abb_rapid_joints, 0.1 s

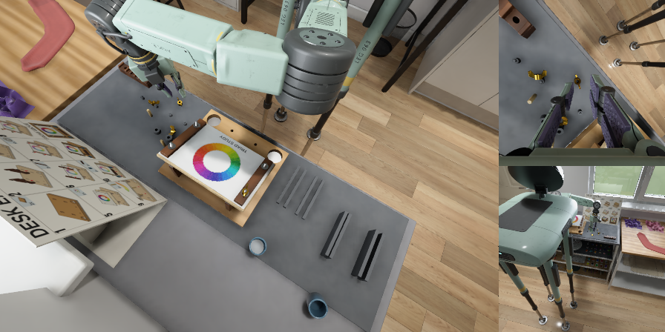R joints -25 110 90 112 59 85 47, 552 -237 855, -23 3 -97, -73 65 19, 27. Torso joints 592. Base. Camera 807 169 1375, -34 -18 -92, -57 82 5
MoveAbsJ [-24.9,109.8,90.5,112.1,58.8,85.0,46.6], vmax, fine, tool0;
g_MoveTo 26.5;
Set_torso [592.2];
Set_base [0.0,0.0,0.0];

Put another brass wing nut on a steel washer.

MoveAbsJ [-26.8,108.9,85.9,120.6,70.4,84.0,24.2], vmax, fine, tool0;
Set_torso [593.2];
